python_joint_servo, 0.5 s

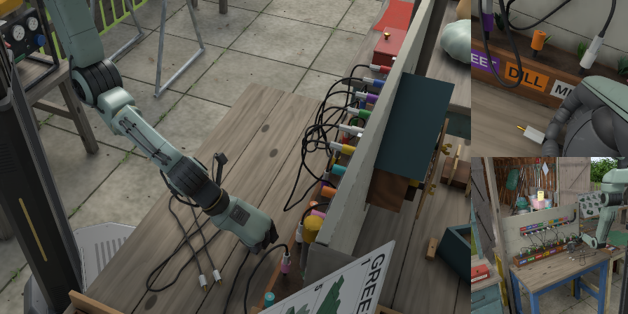R joints 64 14 70 29 -53 -21, 435 -465 20, 23 18 -96, 66 -75 2, 0, tips 21 44 129, 25 62 131, 8 53 78, -13 51 70. Torso joints 822. Base. Camera 163 -1175 980, 21 70 -68, 96 -29 0
arm.servo_j([1.118, 0.252, 1.222, 0.502, -0.923, -0.365])
arm.gripper.move(0.000)
arm.move_thumb(0.021, 0.044, 0.129)
arm.move_index(0.025, 0.062, 0.131)
arm.move_middle(0.008, 0.053, 0.078)
arm.move_ring(-0.013, 0.051, 0.070)
torso.move(0.822)
base.move(0.000, 0.000, 0.000)

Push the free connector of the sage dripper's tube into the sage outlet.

arm.servo_j([1.137, 0.263, 1.353, 0.338, -1.105, -0.205])
arm.gripper.move(0.001)
arm.move_thumb(0.024, 0.057, 0.122)
arm.move_index(0.028, 0.048, 0.122)
arm.move_middle(0.008, 0.054, 0.078)
arm.move_ring(-0.013, 0.051, 0.069)
